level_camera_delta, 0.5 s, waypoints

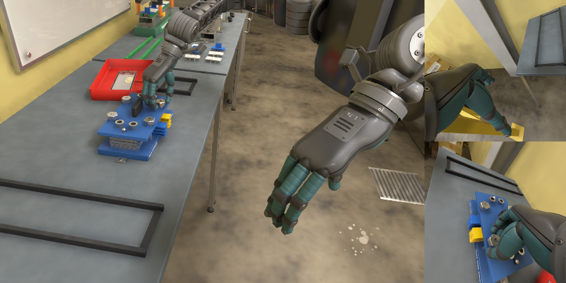R -129 446 859, 2 100 0, -72 1 -70, 34, tips 15 22 124, 24 72 125, 6 71 125, -10 40 65. L 146 304 324, 0 100 0, 85 0 53, 96, tips 15 12 123, 21 -106 124, 4 -106 125, -12 -107 122. Base. Camera 533, 3 56 83, 100 -5 0

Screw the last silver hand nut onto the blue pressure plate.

R498498500498413501500t500500500i500501500m500501500r500500500 L500500500 B500500500
